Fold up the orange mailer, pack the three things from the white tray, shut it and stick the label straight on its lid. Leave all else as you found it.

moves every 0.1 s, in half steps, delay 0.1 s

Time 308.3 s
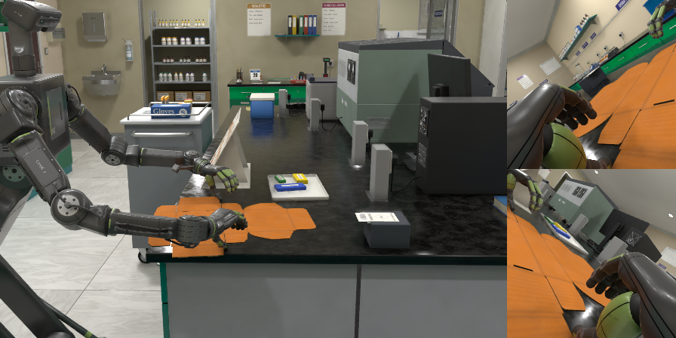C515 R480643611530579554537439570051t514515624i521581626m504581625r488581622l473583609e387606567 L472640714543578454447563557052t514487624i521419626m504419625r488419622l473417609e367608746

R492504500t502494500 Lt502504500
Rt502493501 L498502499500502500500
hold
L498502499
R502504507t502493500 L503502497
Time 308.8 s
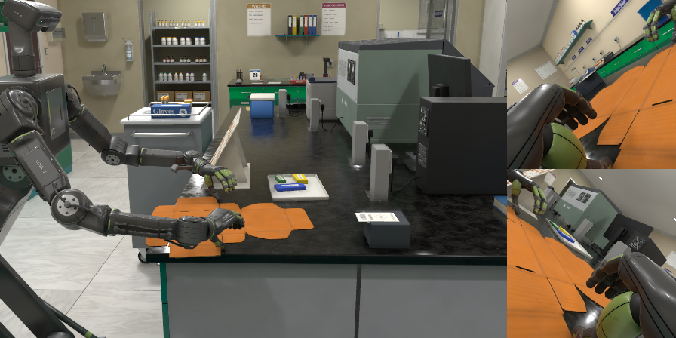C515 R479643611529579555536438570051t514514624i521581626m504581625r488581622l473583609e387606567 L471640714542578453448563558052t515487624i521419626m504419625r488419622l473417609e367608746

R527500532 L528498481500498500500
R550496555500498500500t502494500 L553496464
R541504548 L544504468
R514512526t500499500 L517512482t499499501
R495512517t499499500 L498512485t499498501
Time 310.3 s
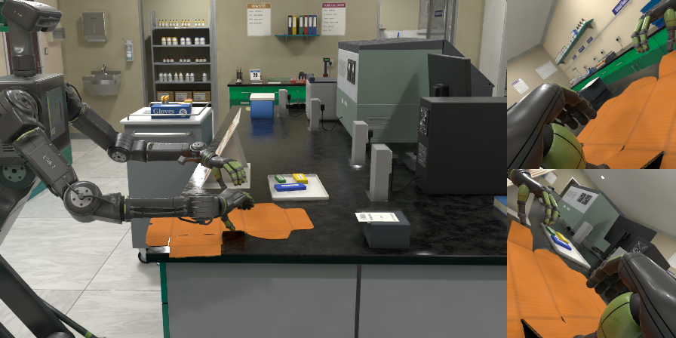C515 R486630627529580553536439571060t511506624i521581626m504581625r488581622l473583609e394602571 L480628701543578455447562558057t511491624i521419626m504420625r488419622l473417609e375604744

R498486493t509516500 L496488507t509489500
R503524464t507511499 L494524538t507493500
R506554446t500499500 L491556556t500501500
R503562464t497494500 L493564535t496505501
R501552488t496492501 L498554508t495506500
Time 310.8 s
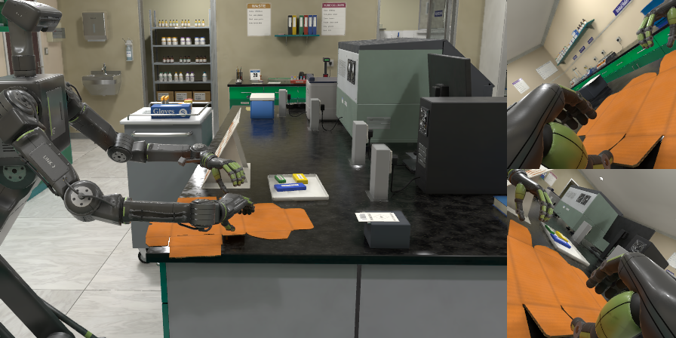C515 R486638619528579555536438570047t518519624i521581626m504581625r488581622l473583609e395601572 L479636709542578453447563557049t518483624i521419626m504420625r488419622l473417609e375605743

R500532500t497495500 L499530498
hold
L498500501
hold
R497500503 L499502496
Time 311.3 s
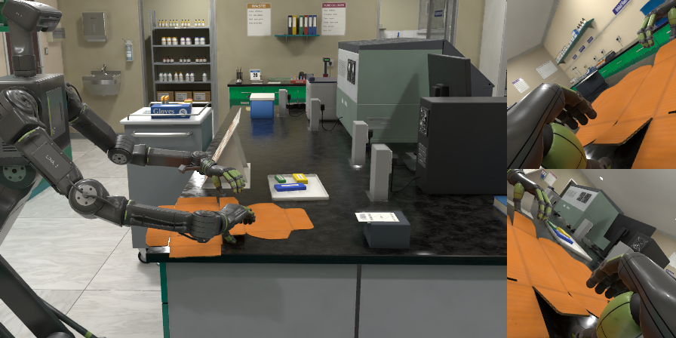C515 R486642619528579555536438570052t515514624i521581626m504581625r488581622l473583609e396601574 L479640709543578454447563557052t515487624i521419626m504420625r488419622l473417609e375606741

R496502522 L502504478
R494502540498502501500 L503504459
R496498538493506504500 L504498462505496505500e499498502
R497490526490510506500 L503492472510492511500
R496486522488512507500 L503486480511490511500
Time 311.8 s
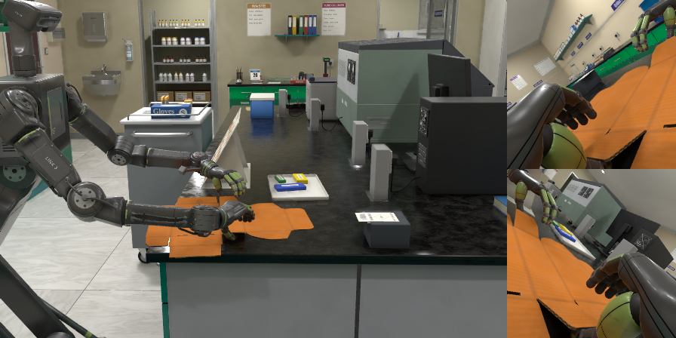C515 R486641626528582550540443571053t515513624i521581626m504581625r488581622l473583609e393604574 L481639701540581458443559558053t515487624i521419626m504420625r488419622l473417609e375605741

R496488522487512509500 L504486478513488512500
R499486520488512507500 L506476470516488517500
R499482520488512507500 L508468463519486522500t501499501
R499482520487512509500e511480482 L510472455519484524500
R501482521489512511500 L511480449516482525500
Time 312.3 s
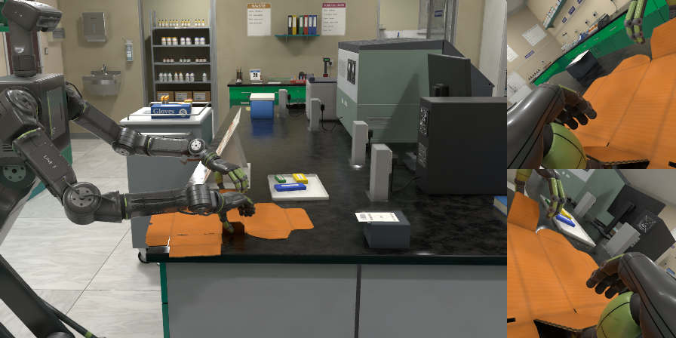C515 R486637631527590536553456573053t515513624i521581626m504581625r488581622l473583609e393602570 L482634693530592476428538558053t515487625i521419626m504420625r488419622l473417609e381597746

R501484533486516515500 L512490447506480522500
R499486549483520518500 L511500449495478517500
R499490558491522518500t502501501 L508512463490478514500
R500500554502524517500 L507514475491480510500t502497500
R502510540507522514500t502502500 L505518481491482510500
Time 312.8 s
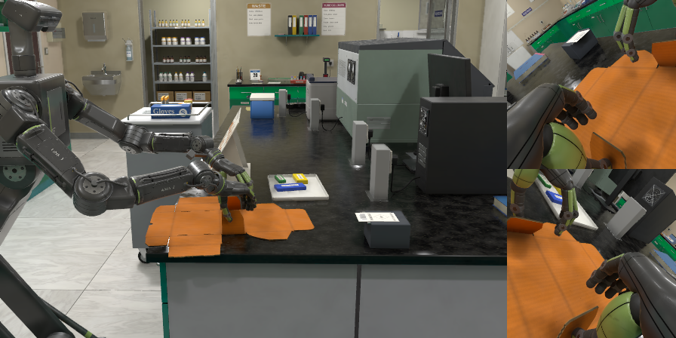C515 R487635643518596523571471565054t514512625i521581626m504581625r488581622l473583609e399597575 L485634682519596479413526542053t514488625i521419626m504420625r488419622l473417609e388596737

R502516525507518514500t502503500 L503520480491482510500t502497499
R501518519507516512500 L502528484489480511500
R501518519507518512500 L504534485487478511500
R502528517509520513500 L503534490492484508500
R502534515511522513500 L500522494497492503500t501500500
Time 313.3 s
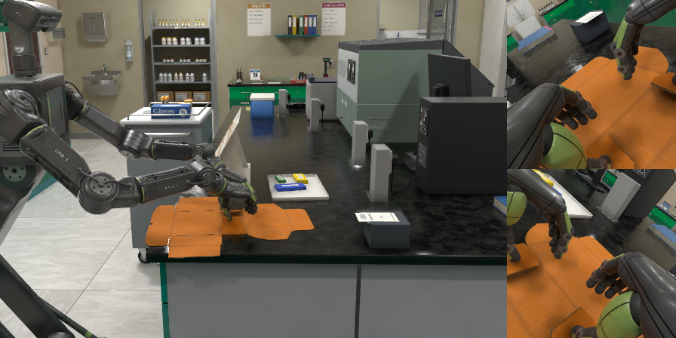C515 R487640649510596527584477549052t515514625i521581626m504581625r488581622l473583609e400600582 L487641678513595472405521524051t516485624i521419626m504420625r488419622l473417609e388599730

R501532511508516510500 L497492505502502499500t501501500
R500522506503508505500 L495468511505510495500
R497494497499498498500t501501499 L495460517506514491500
R495470488496490493500 L493472519509516490500t499501501
R496462482494486490500 L493480519509518490500t499501501
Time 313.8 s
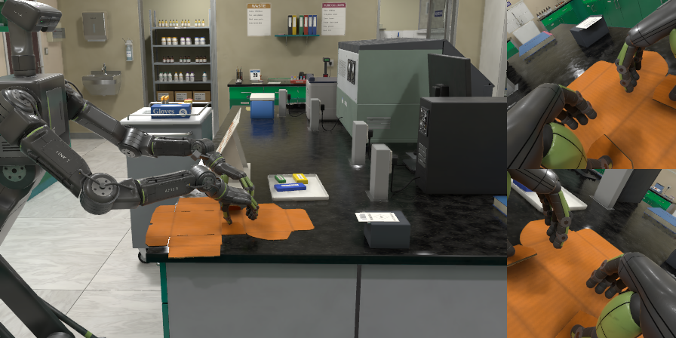C515 R488640649508595529587479545051t516515624i521581626m504581625r488581622l473583609e399600583 L486635681516596476409523533052t516486624i521419626m504420625r488419622l473417609e388597735

R495470480493484488500t499499500 L492480521509518490500
R495478480493484488500 L490484530512522487500
R495480478493482488500t499498500 L484486537513526483500
R496484470491478485500 L476490545507526481500
R492488459491474481500 L470492544500522484500
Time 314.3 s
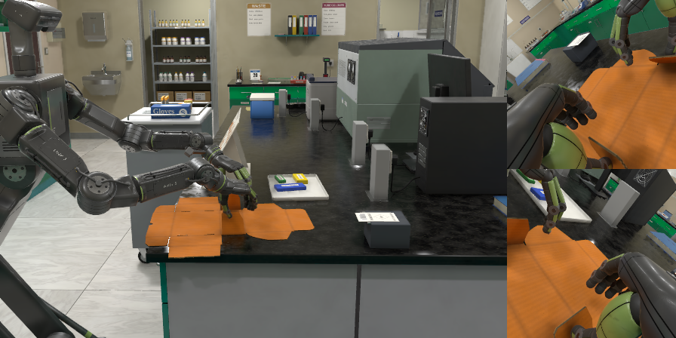C515 R487634643515596524575473561052t516513624i521581626m504581625r488581622l473583609e399598575 L483630690524595481422531554052t516487625i521419626m504420625r488419622l473417609e384595745

R484490452497474481500 L478496527498512491500
R477492453502478484500
R486498467503488490500 L499502498500502500500
R495500488
R498500501500498500500
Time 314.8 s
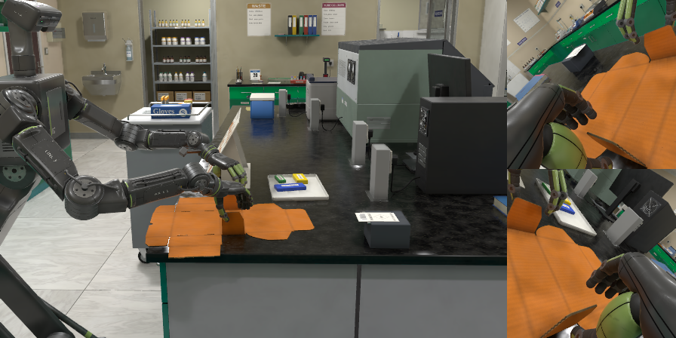C515 R484632634523594526561465571053t515513624i521581626m504581625r488581622l473583609e395598566 L480630693527594478427534558052t516487625i521419626m504420625r488419622l473417609e381595748

L498500501
hold
L498500499
R497494497500504500500t500506501i500494500m500494500r500494500l500494500 L494496500502500501500t499495500i500505500m500505500r500505500l500505500
R485466488500516500500t500504501i500498500m500499500l500495500 L471474501507508506500e498480524
R469438477499528502500t500515498i500493499m500497499r500494500l500495500 L447454498512518509500t500499500i500501500m500501500
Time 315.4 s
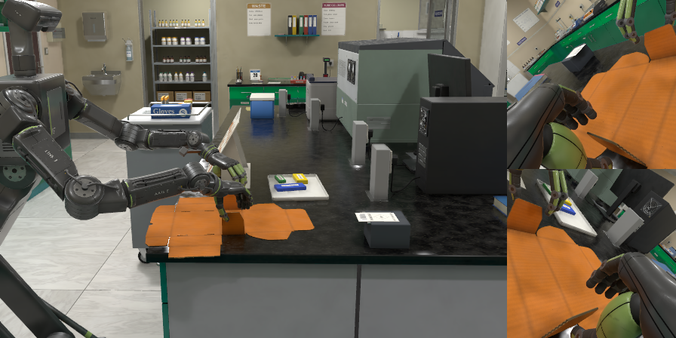C515 R484631633523594526562466570047t516515624i521578626m504578625r488578622l473579609e394597564 L479629693526594479427533559048t515485625i521422626m504422625r488421622l473420609e381593751

R450430478499532502500t499504500i500494500m500495500r500495500l500494500 L441460488512518509500t501492498i500504499m500502499
R435440489500532500500t499503500m500495500r500495500 L448482476511516511500t500500499i500501500m500501500r500501500
R421464502500530500500t500500501i500496500m500496501 L463512459511518511500t500494499i500505500m500503500
R409484515499528502500t500502500m500499500 L474534441513520512500t500502500i500499500m500501500
R405504524499524502500t501515497i500491498m500496499 L481552433515522512500i500499500
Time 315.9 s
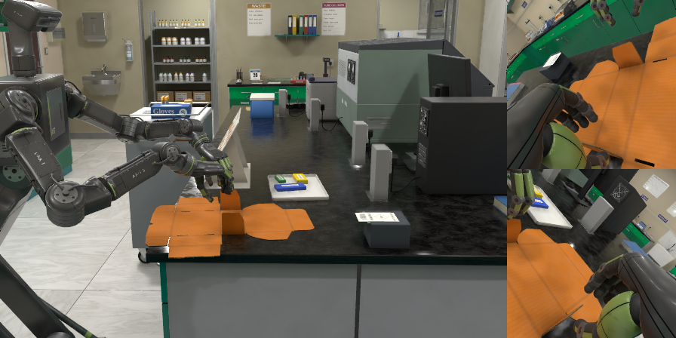C515 R468615630530594517580466549034t515523624i521571625m504573625r488571622l473572609e384602556 L466625687513598487436519574038t515479624i521426626m504425625r488424622l473422609e383590751

R405518531502520501500t500501500i500499500m500499500 L485556430515524512500t500503501
R406526535502514501500i500502500m500498500 L485560430515524512500
R406530535500508500500i500504501 L486560436513522512500
R406532533501508496500 L490554460508512508500
R405532531503508488500 L495546486
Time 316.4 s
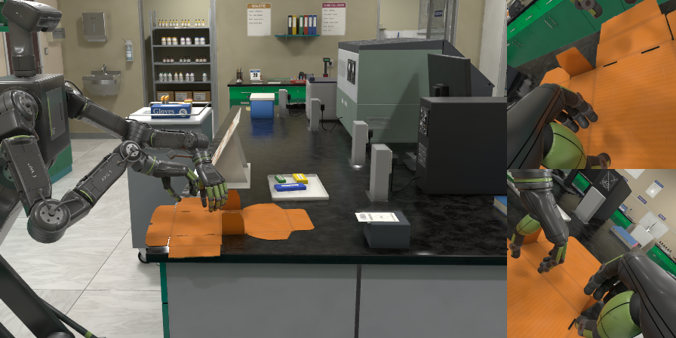C515 R443620638533593514586464536030t515525624i521570625m504570625r488571622l473572609e369614561 L462641669500600499451501587042t515482625i521425625m504425625r488424622l473422609e392592735

R405532531504506485500t500499500 L498538501501500498500
R405536529505502483500 L498526501
R411544522505498481500e395512491 L495528503t499498500
R419550516507494483500
R438560506508490486500 Lt499497500
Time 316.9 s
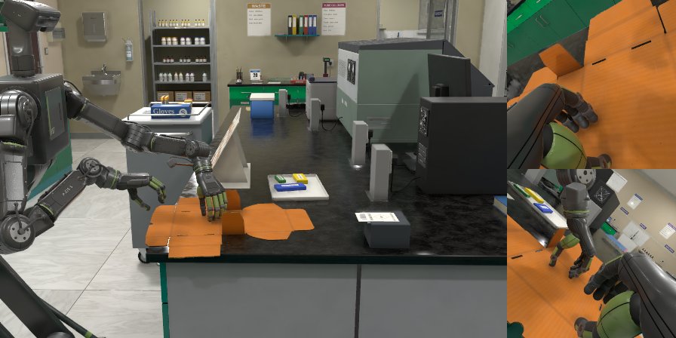C515 R418630645548586517580450532031t515524624i521570625m504570625r488571622l473572609e341620561 L462644668501600500452500588043t516484625i521425625m504425625r488424622l473422609e392593734

R464570495508488486500
R499576481508486486500e459478468 Lt499496499
R522574473510484486500e479484478
R522548481506488491500e488492491 Lt499495499
R508518494 Lt499496500
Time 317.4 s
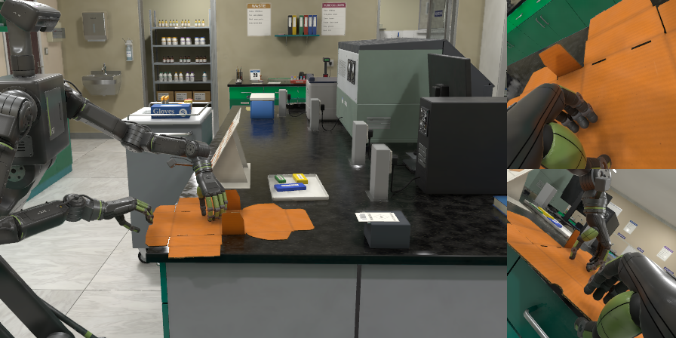C515 R414648642555578530568437538031t515524624i521570625m504570625r488571622l473572609e329616555 L462644668501600500452501587044t515484624i521426625m504425625r488424622l473422609e391594734

Lt500493500i500502500m500501500
R502502501 Lt500489499i500504500m500502500
R508502500499500502500 Lt500487499i500506500
R539502502496500507500 Lm500502500
R569498504493500513500 L497528505t500490499i500504499
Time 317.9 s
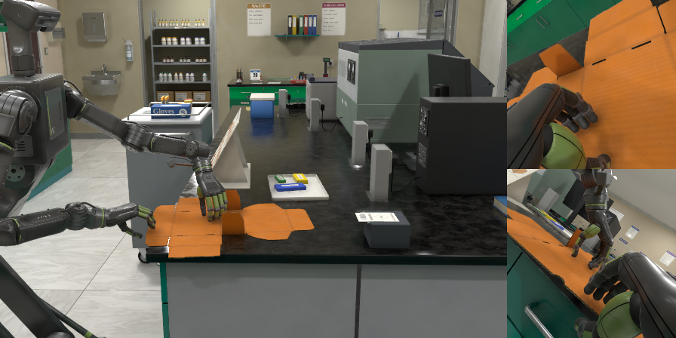C515 R415648642555578530568438538031t515524624i521570625m504570625r488571622l473572609e334616554 L462644668501600500452501588039t515481624i521426625m504427625r488424622l473422609e391593734

R555484504492500514500 Lt500495499i500503499m500499500
R524468502492500514500 Lt500498500i500501500
R512452501 Lt500500501
R518446503t500505499 Lt500501501i500499501m500498501
R530446504t499507499
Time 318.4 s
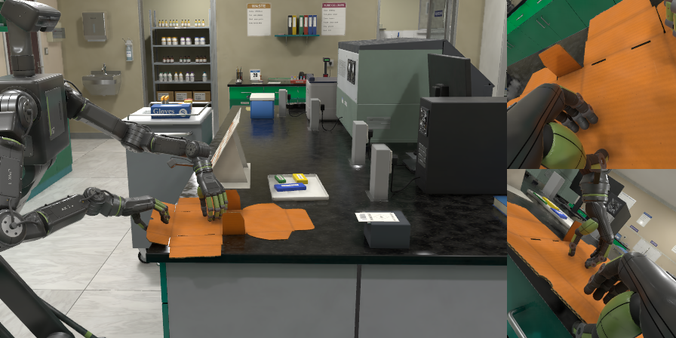C515 R425641642547585526574447541036t515519625i521570625m504570625r488571622l473572609e352613551 L462644668501600500452501588035t515477624i521428625m504427625r488424622l473422609e391593734

R542448505 Lt500502500m500499500
R554460506t499508499
R564472507498500501500t499509499 Li500498500
R569488506497500505500t499511499e565484511 L494528507501500502500t500502501
R567504505496500507500e563482513
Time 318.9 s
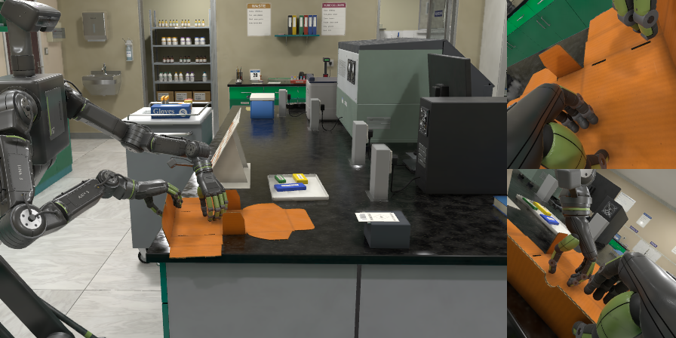C515 R438631644545585525575448542036t515519625i521570625m504570625r488571622l473572609e367609553 L463644668501600499452501588036t515478623i520428625m504426625r488424622l473422609e391594734

R557514505496500507500t500512498 Lt500503501
R544520505496500507500t500511498
R532520502497500505500
R518518501497500503500t499508498
R498506499497502503500t499505499
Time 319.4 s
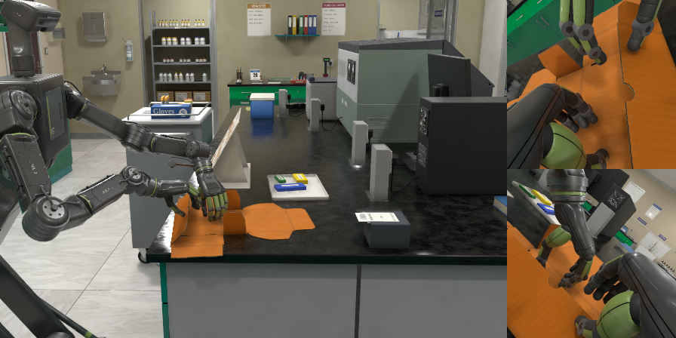C515 R450633645540589522578454544028t516527624i521570625m504570625r488571622l473572609e376607556 L463644668501600499452501588036t516477623i520427625m504425625r488424622l473422609e392593733

R481492495497502503500t498504499
R467488485497504503500
R457490476497506503500t498500500
R454498469497508505500t498498500
R457506466496510507500t499497501
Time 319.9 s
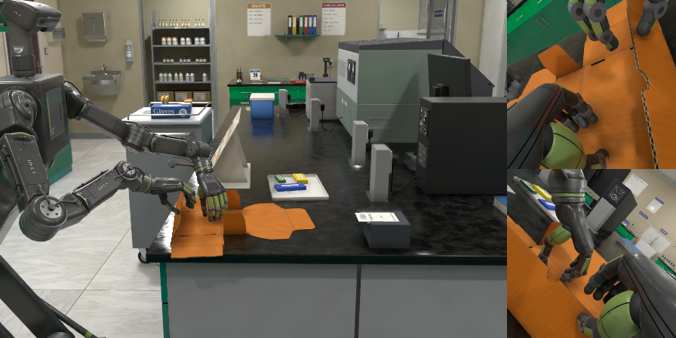C515 R442630641537591519581458542025t515530623i521570625m504570625r488571622l473572609e372606552 L463644668501600499452501588036t516477623i520427625m504425625r488424622l473422609e392593733

R462514465497512510500t499497501
R468516465498510508500t500491501i500505500m500505500r500505500l500505500
R469514467497506503500t500492500
R472508474t501493500
R484504483499500502500
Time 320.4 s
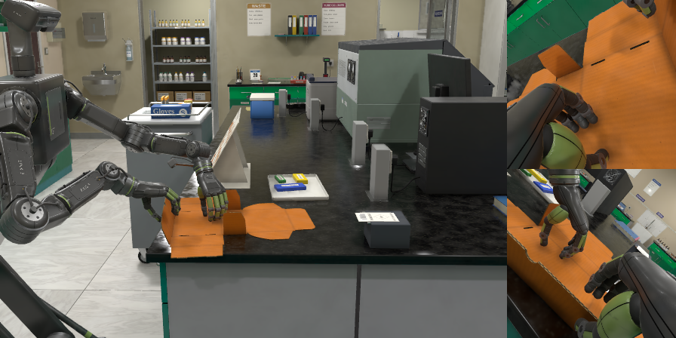C515 R432633631534593514586463536039t514520624i521574626m504574625r488575622l473577609e363605545 L463644668501600499452501588036t516477623i520427625m504425625r488424622l473422609e392593733

Rl500501500
hold
hold
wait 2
R501504502
R503506503
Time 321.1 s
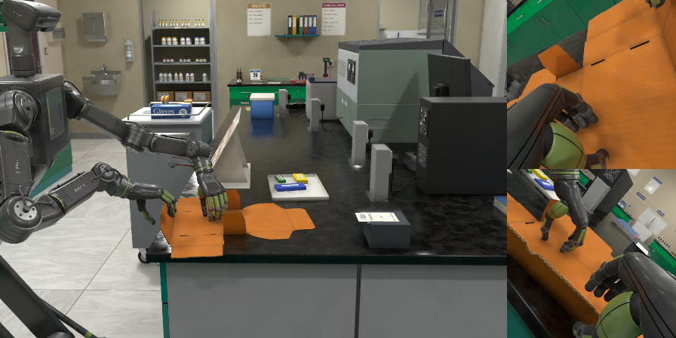C515 R431633630533593514586464536041t515518624i521575626m504575625r488575622l473578609e363604544 L463644668501600499452501588036t516477623i520427625m504426625r488424622l473422609e392593733

hold
hold
hold
R491474473501486498500t500503500i500498500r500497500l500497500
R482450442501474496500t501511498i500494499m500498499e489394410
R488456420503472497500t500505500i500497500m500499500
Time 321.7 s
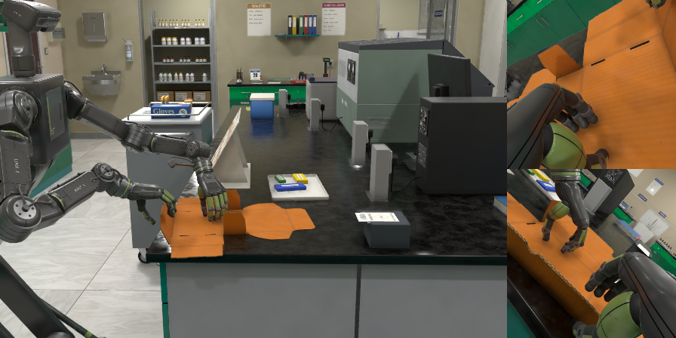C515 R430630626533593516583463542039t515520624i521574625m504575625r488574622l473576609e362593535 L463644668501600499452501588036t516477623i520427625m504425625r488424622l473422609e392593733

R496478414502478499500t501511498i500494499m500496500
R493502417502488499500t500496501i500502500m500498501
R484522427
R466538450502504499500
R455546476502512499500
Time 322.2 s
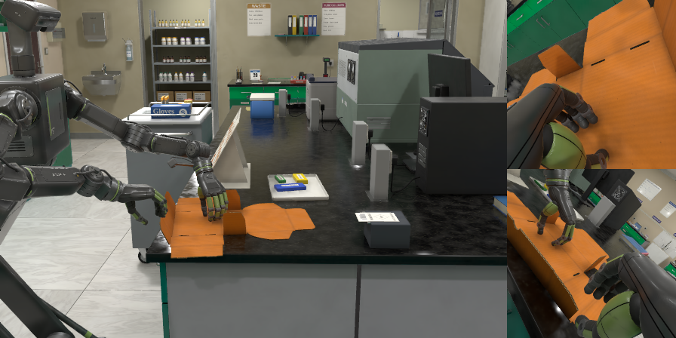C515 R426628605533592522576460552033t515523624i521572625m504572625r488573622l472575609e351569521 L463644668501600499452501588036t516477623i520427625m504426625r488424622l473422609e392593733

R465550499501516498500
R489550518501520496500
R520552532501526498500
R543550540501528498500
R546524531500518500500
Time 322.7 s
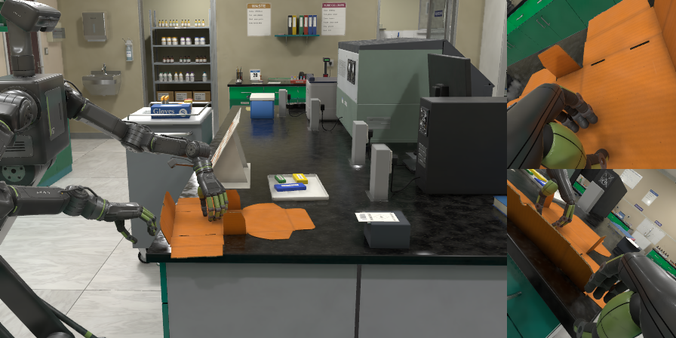C515 R423641608539591517583458536035t515522624i521572625m504572625r488572622l472575609e345591530 L463644668501600500452501588036t516477623i520427625m504426625r488424622l473422609e392593733

R542500515
R547488508498502501500m500501500
R554488514497504503500
R555490525497504505500e557518526
R550496536497504510500t500497500i500502500m500504500r500503500l500502500e561522535
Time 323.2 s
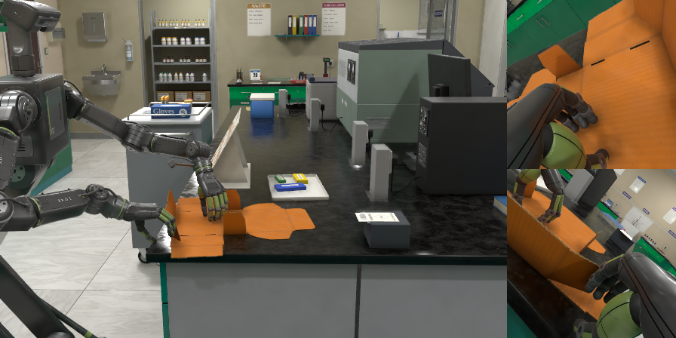C515 R436641612538592513587460530035t515522624i521572625m504572625r488572622l472575609e356598536 L463644668501600500452501588036t516477623i520427625m504426625r488424622l473422609e392593733

R538496543495508519500i500504501e569524543
R523496547490508528500t500495500i500507501m500505500r500505500l500505500
R510494548489506532500i500506500m500503500
R500492548489504532500i500505500
R493492548490504528500
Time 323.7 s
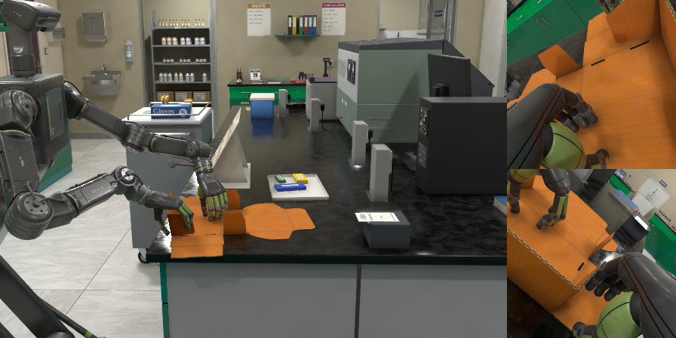C515 R443639624517598505595482526045t515517624i521578626m504577625r488578622l472580609e375603550 L463644668501600499452501588036t516477623i520427625m504426625r488424622l473422609e392593733

R492492545494504523500t500501500i500501500r500498500l500498500
R490496539t500506500i500497500m500498500
R487500532499500504500t501516498i500492499m500496499r500495500l500495500
R486502523t502528493i500485497m500493498
R489502518t503534488i500482496m500491497l500497500
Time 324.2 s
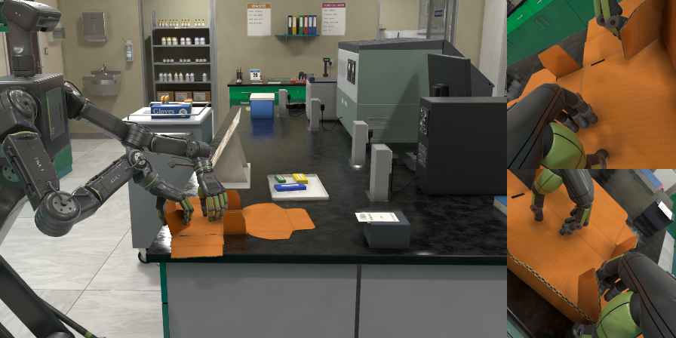C515 R439638634503600501597497525036t515523624i520575625m504574625r488574622l472576609e381606560 L463644668501600499452501588036t516477623i520427625m504426625r488424622l473422609e392593733

R492502514t503526490m500494498
R493500513t503519493i500486497m500492499r500494500l500494500
R494500509t502510497i500487497m500493500r500492500l500493500
R493500511t502510497i500486496m500493500r500493500l500493500
R493502511t502513495i500484495m500494499r500494500l500494500
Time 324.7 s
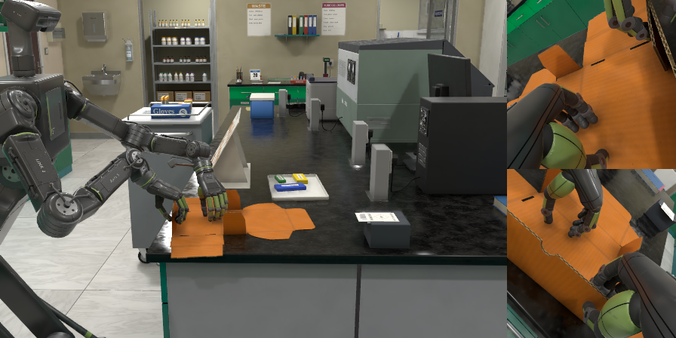C515 R437638636503600500597497524004t515543619i520562624m504562623r488567622l472569609e381607562 L463644668501600500452501588036t516478623i520428625m504426625r488424622l473422609e392593733

R495504511t503516494m500495499r500495500l500495500
R497504512t503517493i500484495r500496500l500496500
R499504510t503519492i500483494m500496499r500497500l500497500
Rm500496499r500497500l500497500
Rt503518492m500496499
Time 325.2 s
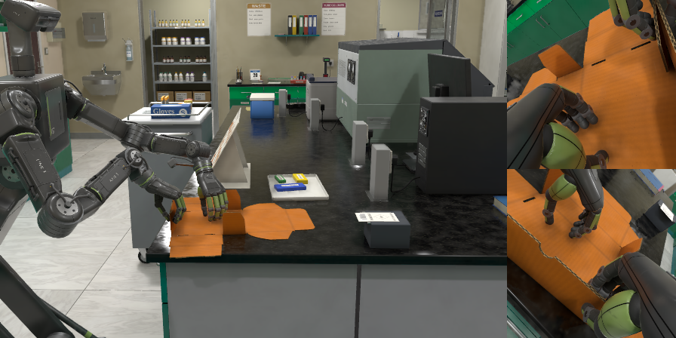C515 R436637637504600500597496524002t515543621i521561624m504558622r488560622l472562609e381608562 L463644668501600500452500588036t515479623i520428625m504426625r488424622l473422609e392593734

Rt502515494i499485495
Rt501513495i499487495m500497499
Rt501515494i499484494
Rt502519491i499482493m501496498
Rt502515493i499486495
Rt501505498i500496498m500499499
R497506503t500499500i501501500m499501500r500501500l500501500
Rt500497500i501503500m499503500r500504500l500504500
R502506501t500499500i500501500m500501500r500502500l500502500
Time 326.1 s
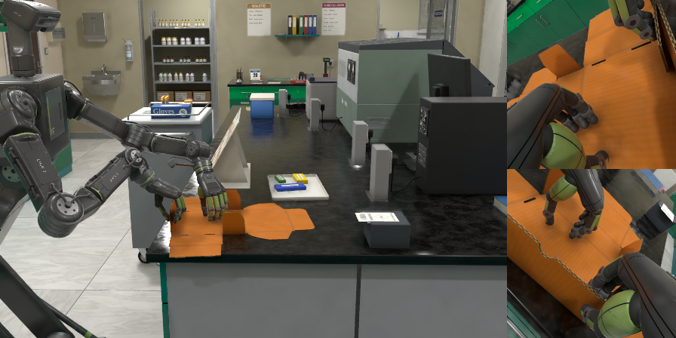C515 R436637638503600501597497524005t515540622i521562625m504558623r488559622l472561609e381608562 L463644668501600500452500588036t515479623i520428625m504426625r488424622l473422609e392593734

R505504495t500499500i500502500m500503500r500503500l500503500
R508504494t500493501i500506500m500507501r500508500l500508500
R510504492t500485502i500511501m500511502r500509500l500510500
R511502489t499485502m500508502r500508500
R512498487t499482501i500513500m500509501r500509500l500508500
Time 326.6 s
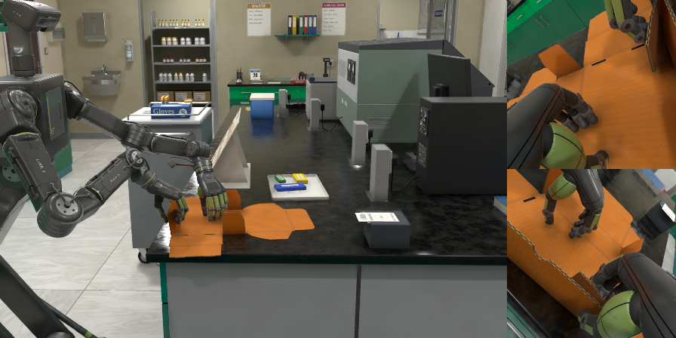C515 R437638637503600501597497525027t516528624i521572625m504567624r488569622l472571609e381607561 L463644669501600500452500588036t515479623i520428625m504426625r488424622l473422609e392593734

R512496485t499486500i500506500m500506501r500506500
R513492481t500487500i500504500m500507501r500506500l501506500
R513488474t500496500i500502500m500506500r500505500l501505500
R510484470t500501500
R507482465t500505500l500502500
